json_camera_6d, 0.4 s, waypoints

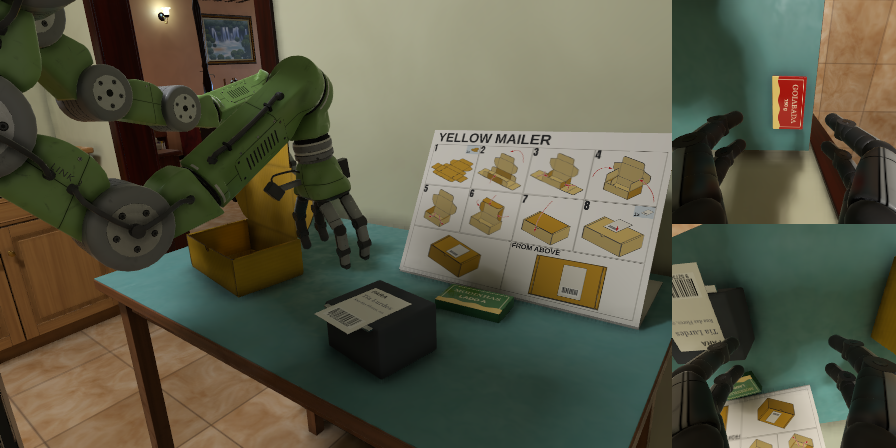R -4 36 778, 19 91 36, -55 -21 81, 100, tips 19 -58 147, 18 58 147, -18 58 147, -18 -57 147. L -172 -120 1335, 7 95 29, -74 -15 66, 92, tips 18 54 146, 18 -54 147, -18 -54 147, -18 54 147. Base. Camera 388, -8 -95 -29
{"right": {"position": [-0.004, 0.036, 0.778], "rotation": [-0.812, 0.351, -0.466, -0.553, -0.208, 0.807], "gripper": 0.100, "thumb": [0.019, -0.058, 0.147], "index": [0.018, 0.058, 0.147], "middle": [-0.018, 0.058, 0.147], "ring": [-0.018, -0.057, 0.147]}, "left": {"position": [-0.172, -0.120, 1.335], "rotation": [-0.672, 0.263, -0.692, -0.737, -0.145, 0.660], "gripper": 0.092, "thumb": [0.018, 0.054, 0.146], "index": [0.018, -0.054, 0.147], "middle": [-0.018, -0.054, 0.147], "ring": [-0.018, 0.054, 0.147]}, "base": [0.000, 0.000, 0.000]}

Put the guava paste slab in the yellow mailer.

{"right": {"position": [-0.011, 0.034, 0.778], "rotation": [-0.810, 0.358, -0.464, -0.552, -0.201, 0.809], "gripper": 0.099, "thumb": [0.019, -0.058, 0.147], "index": [0.018, 0.058, 0.147], "middle": [-0.018, 0.058, 0.147], "ring": [-0.018, -0.058, 0.146]}, "left": {"position": [-0.179, -0.122, 1.335], "rotation": [-0.671, 0.270, -0.690, -0.736, -0.136, 0.663], "gripper": 0.092, "thumb": [0.018, 0.054, 0.146], "index": [0.018, -0.054, 0.147], "middle": [-0.018, -0.054, 0.147], "ring": [-0.018, 0.054, 0.147]}, "base": [-0.003, 0.001, 0.002]}
